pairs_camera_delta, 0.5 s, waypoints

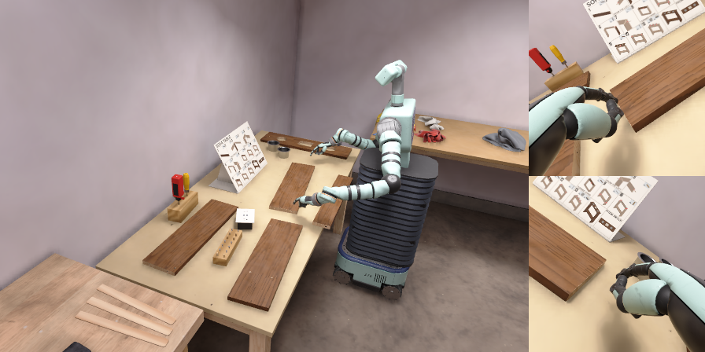R 352 -122 2388, -26 93 25, -94 -30 13, 0, tips 28 65 79, 24 93 101, 5 34 54. L 195 163 1858, -10 66 75, 93 32 -16, 0, tips 27 -66 79, 24 -92 102, 5 -33 54. Base. Camera 1787, 4 -88 -47

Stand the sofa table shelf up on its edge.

R: position x=+11 y=+20 z=-21 rotation rx=-1.8 ry=-0.1 rz=+1.5 thumb thumb_x=+0 thumb_y=+0 thumb_z=+0 index index_x=+0 index_y=+0 index_z=+0 middle middle_x=+0 middle_y=+0 middle_z=+0 | L: position x=-8 y=+13 z=-18 rotation rx=-0.1 ry=-1.1 rz=-0.1 thumb thumb_x=+0 thumb_y=+0 thumb_z=+0 index index_x=+0 index_y=+0 index_z=+0 middle middle_x=+0 middle_y=+0 middle_z=+1 | base forward=+0 left=+0 turn_left=+0.0
